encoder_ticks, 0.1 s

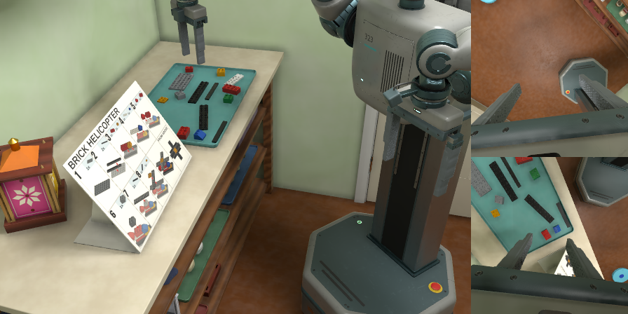R joints 146 -7 134 112 37 53 110, 480 -452 1079, 0 0 -100, -12 99 0, 74. L joints -6 127 20 132 125 -74 46, 381 358 1105, 0 0 -100, 0 -100 0, 128. Torso joints 663. Base. Camera 1078 884 1757, -38 -71 -60, -86 51 -5
3707,1966,3567,3325,2469,2654,3300,74,1976,3490,2280,3553,3474,1205,2573,128,663,0,0,2048

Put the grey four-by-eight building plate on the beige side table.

3684,2056,3547,3313,2452,2596,3167,74,1977,3489,2279,3555,3473,1205,2574,128,664,0,0,2048
